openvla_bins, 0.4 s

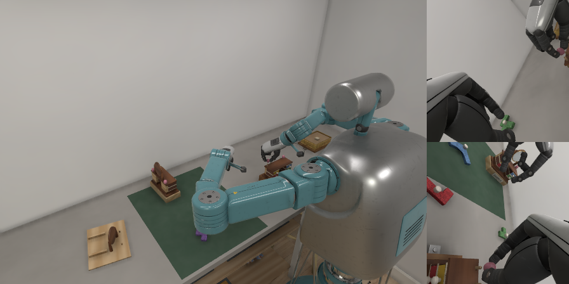R 249 80 1267, 1 62 78, -100 -5 6, 3, tips 15 33 124, 16 58 126, 7 44 66. L 66 97 1185, 6 61 79, -16 79 -59, 11, tips 15 -29 125, 16 -65 125, 6 -44 74. Base. Camera 844, 1 -86 -51

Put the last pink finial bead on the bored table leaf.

127 131 130 126 129 127 0 128 128 128 128 128 128 128 128 128 128 128 128 128 128 128 28 128 128 128 128 128 128 128 128 128 128 128 128
